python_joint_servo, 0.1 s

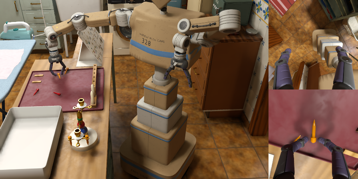R joints 79 67 -104 38 -70 22 98, 315 -659 822, 5 9 -99, 83 -56 -1, 27, tips 0 -22 146, 0 21 146. L joints 139 36 -112 140 -64 30 -76, 260 227 1041, 0 0 -100, 0 -100 0, 126, tips 0 75 146, 0 -74 147. Torso joints 503. Base. Camera 1444 734 1894, -68 -45 -58, -55 84 -1
right.servo_j([1.387, 1.168, -1.815, 0.659, -1.219, 0.388, 1.718])
right.gripper.move(0.027)
right.move_thumb(0.000, -0.022, 0.146)
right.move_index(0.000, 0.021, 0.146)
left.servo_j([2.435, 0.620, -1.961, 2.448, -1.122, 0.524, -1.326])
left.gripper.move(0.126)
left.move_thumb(0.000, 0.075, 0.146)
left.move_index(0.000, -0.074, 0.147)
torso.move(0.503)
base.move(0.000, 0.000, 0.000)

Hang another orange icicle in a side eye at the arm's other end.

right.servo_j([1.383, 1.169, -1.813, 0.660, -1.215, 0.388, 1.719])
right.gripper.move(0.026)
right.move_thumb(0.000, -0.020, 0.146)
right.move_index(0.000, 0.019, 0.146)
left.servo_j([2.434, 0.618, -1.961, 2.447, -1.122, 0.525, -1.326])
